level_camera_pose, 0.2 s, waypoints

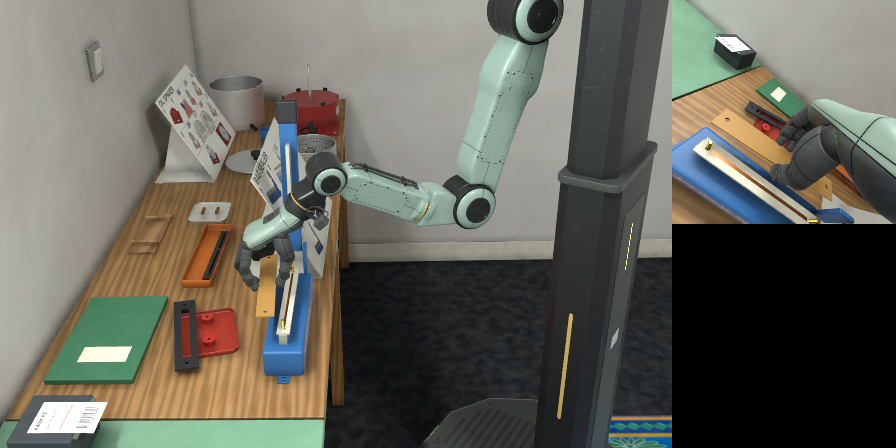R -173 805 1306, -4 100 -1, -100 -4 -4, 31, tips 19 30 149, 31 80 150, 9 80 150, -13 51 68. Base. Camera 941, -2 46 89, 100 4 0
R457701577496600499400496496031t500500500i500500500m500500500r500500500 B500500500

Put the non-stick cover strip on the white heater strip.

R465702577497600500400497500016t501516496i499492498m499493498
